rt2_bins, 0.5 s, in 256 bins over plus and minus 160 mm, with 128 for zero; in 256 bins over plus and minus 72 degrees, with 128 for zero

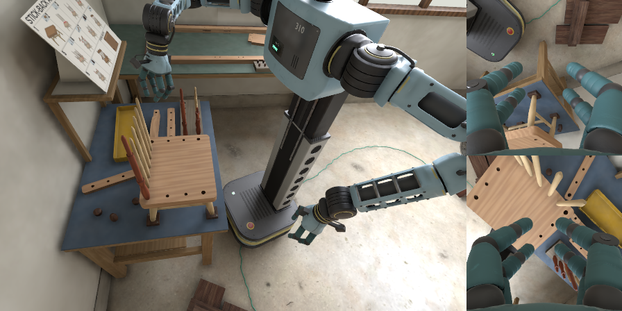R 496 -145 1106, 22 12 -97, 50 -87 0, 25, tips 19 -21 131, 19 21 131, -19 21 131, -19 -21 131. L 197 381 864, 15 -15 -98, 71 71 0, 50, tips 19 33 131, 19 -33 131, -19 -33 131, -19 33 131. Base. Camera 580 531 1595, -33 -54 -77, -90 43 9

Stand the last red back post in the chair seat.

0 81 59 89 122 139 128 197 128 128 128 128 128 128 128 128 128 128 128 128 128 128 128 128 128 128 142 128 128 128 128 128 128 128 128 128 128 128 128 128 128 128
